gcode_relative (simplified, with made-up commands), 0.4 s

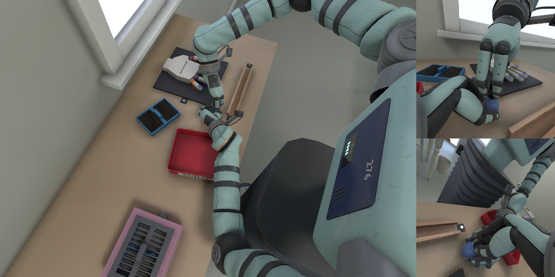R 413 -197 866, -5 1 -100, -65 76 4, 9, tips 12 26 105, 20 47 106, 5 48 105. L 417 -193 823, 2 -78 -63, -100 -4 1, 25, tips 13 -18 105, 19 -56 106, 3 -56 105. Base. Camera 268 227 1513, 15 -40 -90, -90 -44 5

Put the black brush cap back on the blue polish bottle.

T1 G91 G1 X2.1 Y0.7 Z-1.4 A-2.7 B-0.2 C-46.0 S0.0
T2 G91 G1 X0.0 Y0.0 Z0.0 A0.0 B0.0 C0.0 S10.7
T2 M100 (thumb) 0.8 -1.2 -0.7
